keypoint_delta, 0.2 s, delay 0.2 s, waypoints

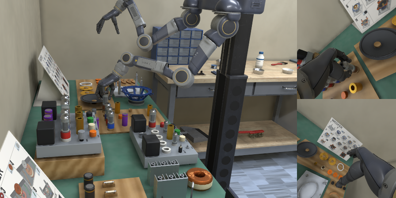R -232 221 1858, 0 100 0, -97 0 -25, 96, tips 15 -12 123, 21 106 124, 4 106 125, -13 107 122, -28 104 102. L -196 515 1476, 0 100 0, 97 0 25, 22, tips 15 -27 124, 24 -64 125, 6 -65 125, -10 -40 63, -21 -40 57. Base. Camera 595, 2 33 95, 100 -6 0

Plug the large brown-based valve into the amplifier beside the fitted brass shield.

R500500500500500500500500500t500500500 L520432473485500496515500504t504469488i497518494m499515493r500500496l500500498 B500500500
